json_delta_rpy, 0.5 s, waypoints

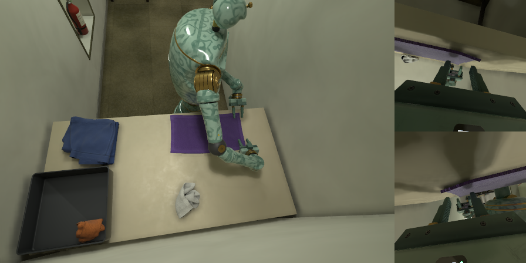R 364 -296 27, -23 84 -50, -96 -27 1, 45. L 318 -118 29, 23 -84 -49, 96 27 0, 45. Base. Camera 20 -831 1186, 3 43 -90, 99 14 10

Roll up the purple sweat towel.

{"right": {"position": {"x": 0.2, "y": 0.3, "z": -1.9}, "rotation": {"roll": 0.1, "pitch": 0.1, "yaw": 0.0}}, "left": {"position": {"x": -0.3, "y": 0.1, "z": -4.1}}}
